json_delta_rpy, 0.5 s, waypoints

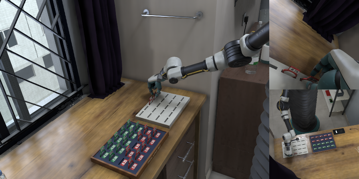R 377 -688 804, 5 -5 -100, 68 -73 7, 6, tips 16 31 124, 16 60 125, 6 44 74, -10 40 66, -22 39 60. Base. Camera 620 499 1531, -10 -86 -50, -98 16 -9

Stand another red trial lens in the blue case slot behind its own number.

{"arm": {"position": {"x": -0.7, "y": -0.1, "z": 0.2}, "rotation": {"roll": -0.1, "pitch": 0.0, "yaw": -0.1}, "grip": 0.00, "thumb": {"thumb_x": -0.8, "thumb_y": 6.3, "thumb_z": 0.0}, "index": {"index_x": 0.8, "index_y": -9.1, "index_z": 0.3}, "middle": {"middle_x": 0.0, "middle_y": 0.2, "middle_z": -0.3}, "ring": {"ring_x": -0.1, "ring_y": 0.1, "ring_z": -0.3}, "little": {"little_x": 0.9, "little_y": -0.1, "little_z": -0.8}}, "base": {"forward": 0.1, "left": 0.2, "turn_left": 0.0}}
